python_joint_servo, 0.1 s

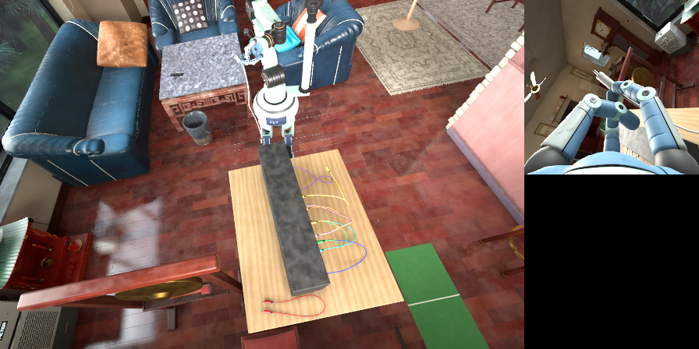R joints -20 -44 131 -94 63 -87, 306 -134 635, 73 -68 1, 1 -1 -100, 13, tips 0 28 99, 7 5 146, -6 5 146. Torso joints 304. Base. Camera 1272 18 1254, -51 -8 -86, 0 100 -9
arm.servo_j([-0.349, -0.773, 2.290, -1.641, 1.100, -1.515])
arm.gripper.move(0.013)
arm.move_thumb(0.000, 0.028, 0.099)
arm.move_index(0.007, 0.005, 0.146)
arm.move_middle(-0.006, 0.005, 0.146)
torso.move(0.304)
base.move(0.000, 0.000, 0.000)

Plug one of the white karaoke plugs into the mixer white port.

arm.servo_j([-0.345, -0.771, 2.289, -1.641, 1.096, -1.514])
arm.gripper.move(0.014)
arm.move_index(-0.008, 0.004, 0.138)
arm.move_middle(0.008, 0.004, 0.139)
base.move(-0.006, 0.036, -0.029)
